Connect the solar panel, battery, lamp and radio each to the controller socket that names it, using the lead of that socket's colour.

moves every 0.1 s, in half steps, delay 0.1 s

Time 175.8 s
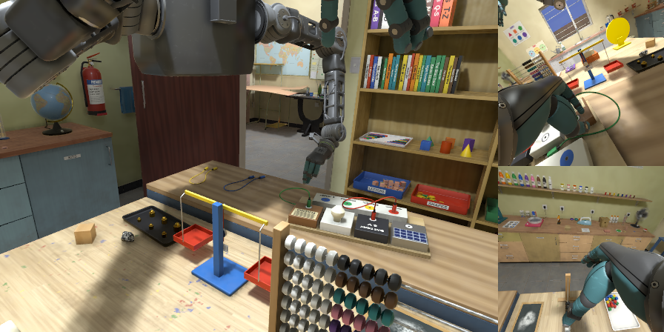C519 R531493343539589522553498415096t515488623i521606624m504606625r487607622e422499364 L553608520471595485544527586009t515470624i516437625m506456574r490459566e578486578

L465550502513488513500e502546481
L475540504508492507500
L487528500504496503500
L495516503
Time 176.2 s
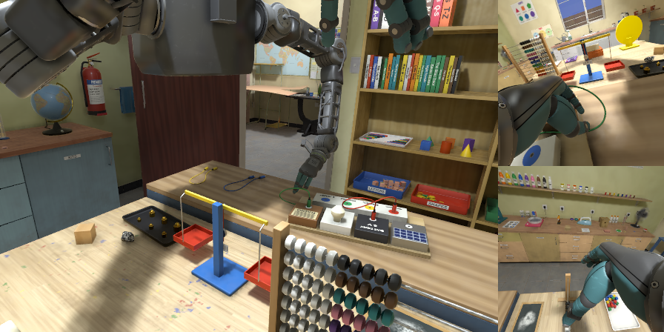C519 R531493343539589522553498415096t515488623i521606624m504606625r487607622e422499364 L545617520462592492533521592009t515470624i516437625m506456574r490459566e578495574

L498506501
hold
hold
hold
L497516499
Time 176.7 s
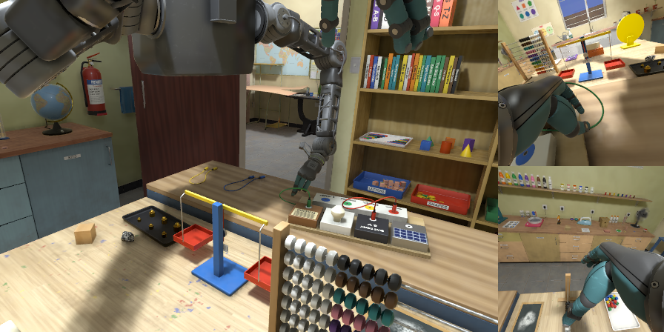C519 R531493343539589522553498415096t515488623i521606624m504606625r487607622e422499364 L544619520461592493532521593009t515470624i516437625m506456574r490459566e578497574

L495534498
L493544499
L494542501
L496534502
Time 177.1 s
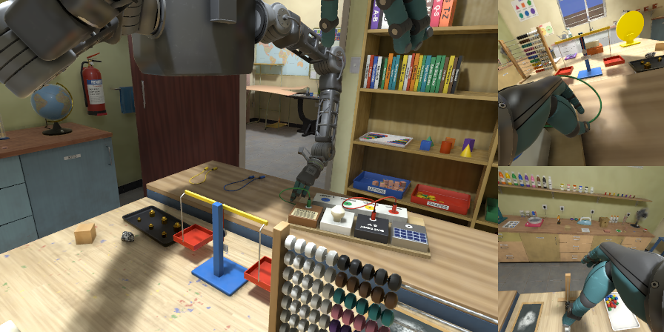C519 R531493343539589522553498415096t515488623i521606624m504606625r487607622e422499364 L543626520461592493532521592009t515470624i516437625m506456574r490459566e577502572

L497524499
hold
hold
hold
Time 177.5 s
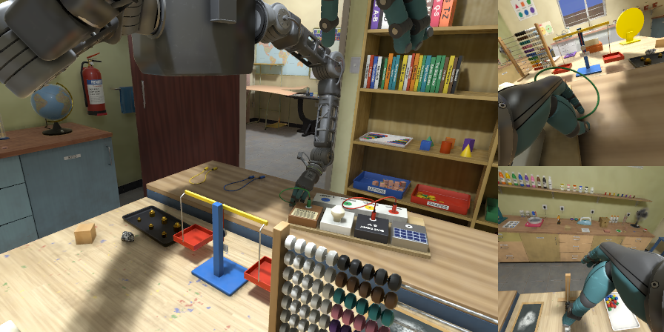C519 R531493343539589522553498415096t515488623i521606624m504606625r487607622e422499364 L543630520461592493532521592009t515470624i516437625m506456574r490459566e576506571

Lt500496500i500504500
hold
Lt500496500i500504500
Lt500496500i500505500
Lt500496500
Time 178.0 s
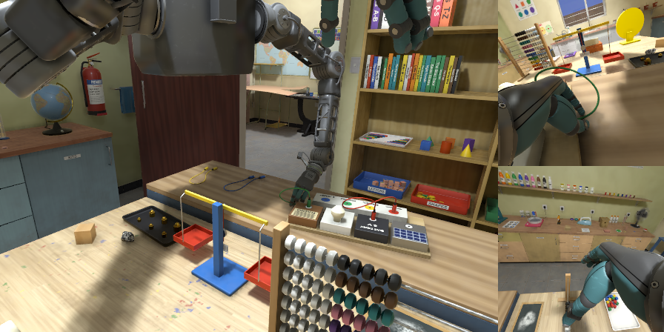C519 R531493343539589522553498415096t515488623i521606624m504606625r487607622e422499364 L543630520461592493532521592003t515467624i516441625m506456574r490459566e576506571

Lt500496500i501505500
Lt500496500i501505500
Lt500496500i501505500
Lt500495500i501506499
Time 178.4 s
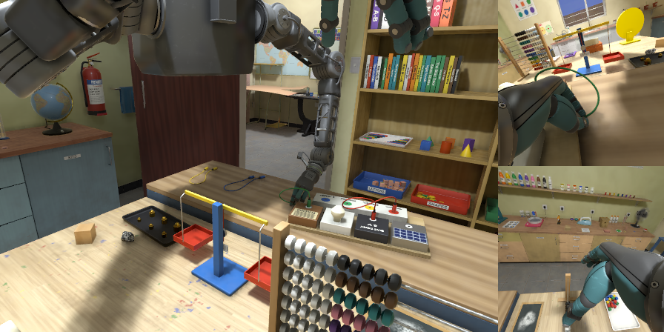C519 R531493343539589522553498415096t515488623i521606624m504606625r487607622e422499364 L543630520461592493532521592000t515463624i516445626m506456574r490459566e576506571

Lt500494499i501506498
Lt500492499i501506498
Lt500495498i501505498
Lt500491497i501510497m500500499r500500498
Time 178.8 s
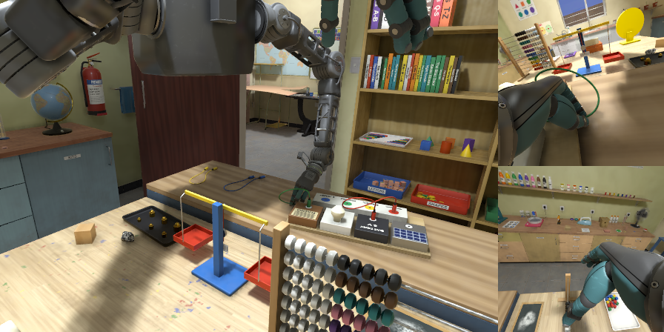C519 R531493343539589522553498415096t515488623i521606624m504606625r487607622e422499364 L543630520461592493532521592000t516461625i517446626m506456574r490459566e576506571

Lt501487495i502515495m500500497r500500497
Lt501486495i502516494
Lm500500497r500500497
Lm500500497r500500497
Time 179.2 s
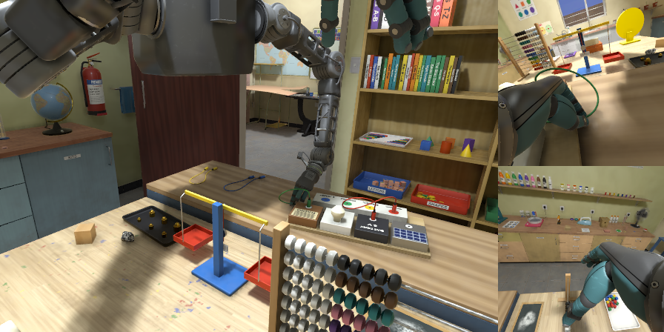C519 R531493343539589522553498415096t515488623i521606624m504606625r487607622e422499364 L543630520461592493532521592000t515462625i516447626m506456572r490459564e576506571

Lm501500497
Lm501500497r500500497
Lm500500497
Lm500500497r500499497
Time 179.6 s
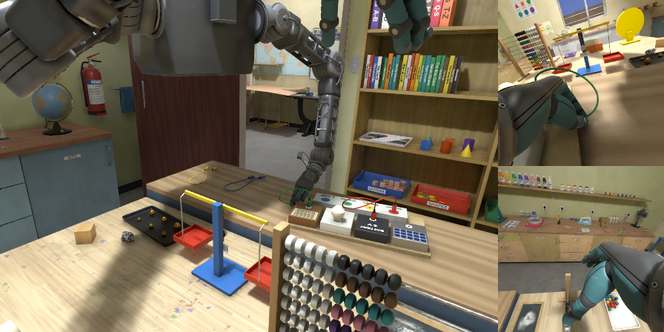C519 R531493343539589522553498415096t515488623i521606624m504606625r487607622e422499364 L543630520461592493532521592000t515461625i516447626m507456568r490459560e576506571

Lm500500497r500499497
Lm500500497
Lr500499498
Lm500499498
Lr499499499
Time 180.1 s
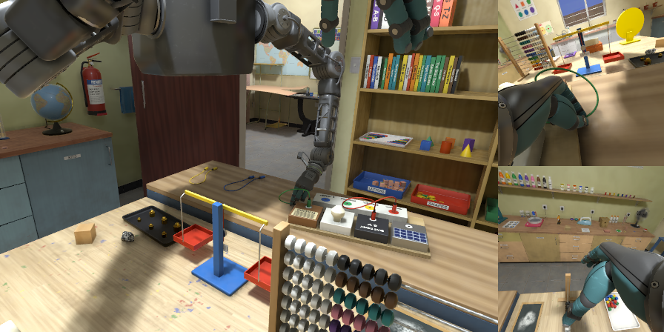C519 R531493343539589522553498415096t515488623i521606624m504606625r487607622e422499364 L543630520461592493532521592000t515461625i516447626m506455563r490458556e576506571

L501498502
L499494503
L498484505501498502500
L496476506
L496466509500492500500
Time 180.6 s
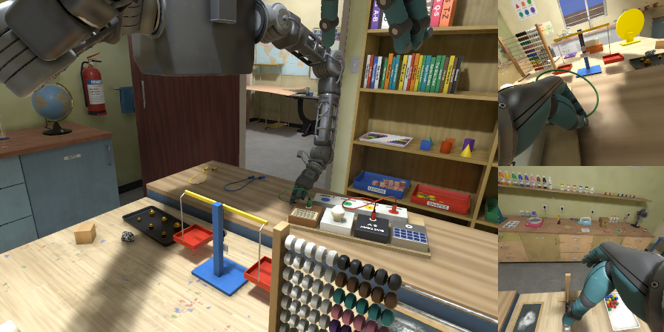C519 R531493343539589522553498415096t515488623i521606624m504606625r487607622e422499364 L542627521461592493531521593000t515461625i516447626m507455563r489457555e576505571

L494460510500486500500
L494452514501478502500
L495446516500468504500
L493440517499460507500
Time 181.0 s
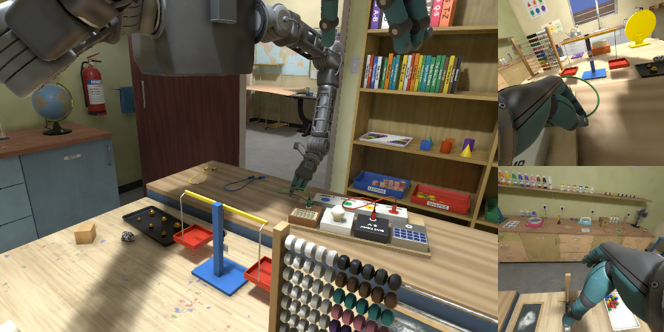C519 R531493343539589522553498415096t515488623i521606624m504606625r487607622e422499364 L541619523461592489520520596000t515461625i516447626m507455563r489457555e576498576

L489438519500454509500
L489438519501452506500
L493442517501450506500
L495448516503450505500
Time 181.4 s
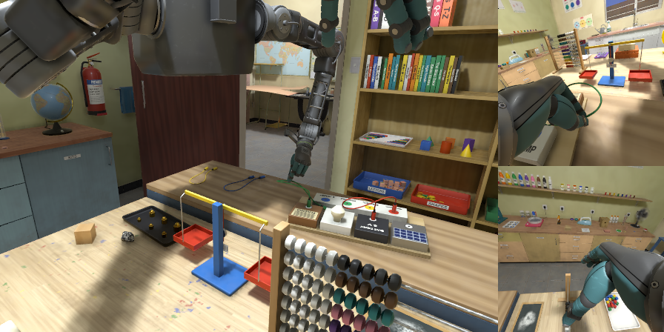C519 R531493343539589522553498415096t515488623i521606624m504606625r487607622e422499364 L540607526463590477489520597000t515461625i516447626m507455563r489457555e576486580

L496454515504450507500
L496460515505450506500
L498462514505450506500
L497464513505450506500
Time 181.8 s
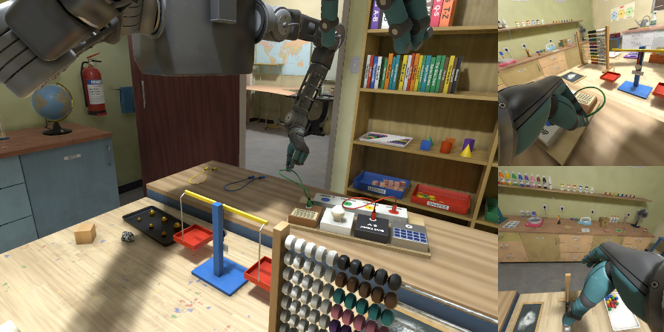C519 R531493343539589522553498415096t515488623i521606624m504606625r487607622e422499364 L539597529469589467456517588000t515461625i516447626m507455563r489457555e576478581

L499464512505452506500
L498466514505452506500
L498468514504452504500
L499474516505450506500
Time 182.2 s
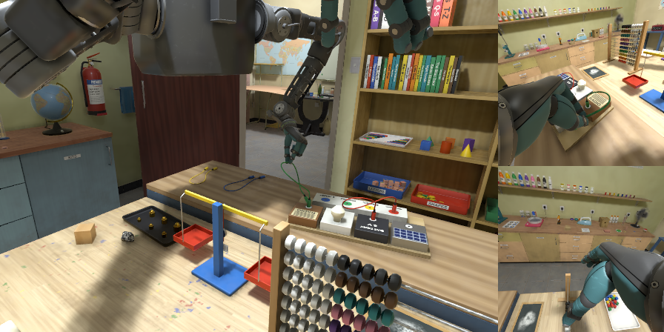C519 R531493343539589522553498415096t515488623i521606624m504606625r487607622e422499364 L539590531477589461428511569000t515461625i516447626m507455563r489457555e576474581

L499480516504450507500
L502484517504452507500
L500486518504452507500
L500486518504452507500
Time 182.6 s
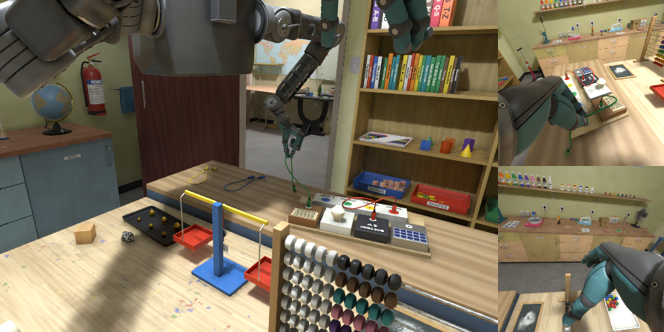C519 R531493343539589522553498415096t515488623i521606624m504606625r487607622e422499364 L540586535486589457409505541000t515461625i516447626m507455563r489457555e576475582

L502486517504454507500
L501488515503464505500
L500492509502474504500
L500496504501484502500
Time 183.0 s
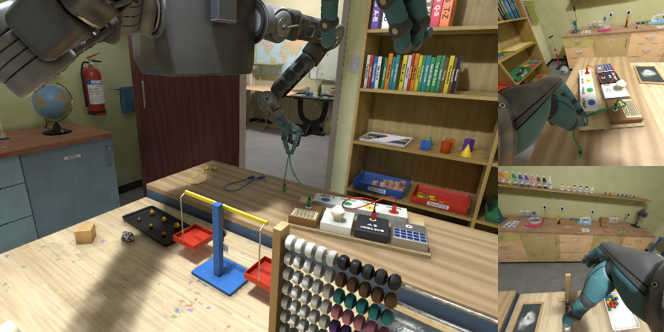C519 R531493343539589522553498415096t515488623i521606624m504606625r487607622e422499364 L540584538495590456401501514000t515461625i516447626m507455563r489457555e575476582

hold
L501500502
hold
hold
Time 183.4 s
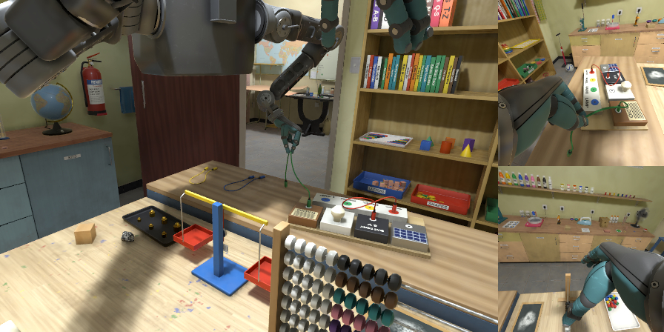C519 R531493343539589522553498415096t515488623i521606624m504606625r487607622e422499364 L540583538496590456400500508000t515461625i516447626m507455563r489457555e575477582

hold
hold
hold
hold
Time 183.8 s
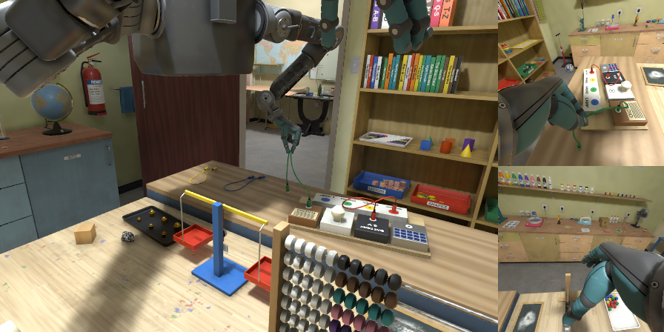C519 R531493343539589522553498415096t515488623i521606624m504606625r487607622e422499364 L540583538496590456400500509000t515461625i516447626m507455563r489457555e575477582

hold
hold
hold
hold
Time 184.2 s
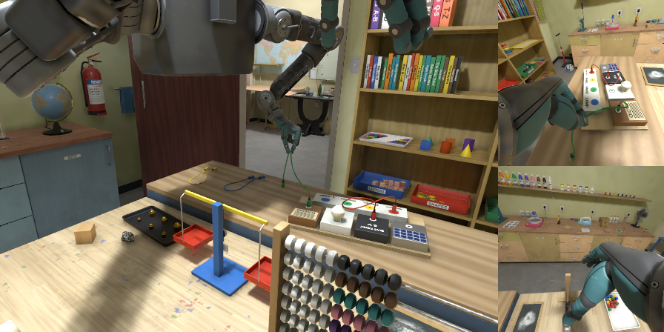C519 R531493343539589522553498415096t515488623i521606624m504606625r487607622e422499364 L540583538496590456400500509000t515461625i516447626m507455563r489457555e575477582

hold
hold
hold
hold
